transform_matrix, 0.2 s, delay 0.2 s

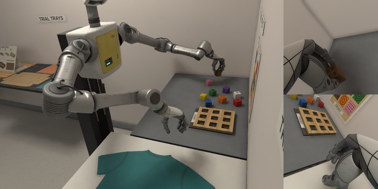R 584 -266 913, -2 0 -100, 76 64 -2, 38, tips 14 24 134, 25 78 136, 7 78 136, -11 79 131. L 687 548 879, 2 2 -100, -77 -64 -3, 31, tips 15 -27 134, 25 -74 135, 6 -74 135, -11 -69 131. Base. Camera 831 -1017 1528, -41 78 -47, 91 41 -11
right matrix: -0.644 0.765 -0.023 0.584 0.765 0.644 0.003 -0.266 0.017 -0.016 -1.000 0.913; gripper: 0.038; thumb: 0.014 0.024 0.134; index: 0.025 0.078 0.136; middle: 0.007 0.078 0.136; ring: -0.011 0.079 0.131
left matrix: 0.638 -0.770 0.024 0.687 -0.770 -0.638 0.019 0.548 0.001 -0.030 -1.000 0.879; gripper: 0.031; thumb: 0.015 -0.027 0.134; index: 0.025 -0.074 0.135; middle: 0.006 -0.074 0.135; ring: -0.011 -0.069 0.131
base: 0.000 0.000 0.000

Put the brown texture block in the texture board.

right matrix: -0.644 0.765 -0.022 0.584 0.765 0.644 0.004 -0.266 0.017 -0.014 -1.000 0.912; middle: 0.007 0.079 0.136
left matrix: 0.534 -0.845 0.023 0.684 -0.846 -0.534 0.010 0.467 0.004 -0.024 -1.000 0.881; gripper: 0.016; thumb: 0.015 -0.042 0.130; index: 0.024 -0.066 0.133; middle: 0.006 -0.068 0.133
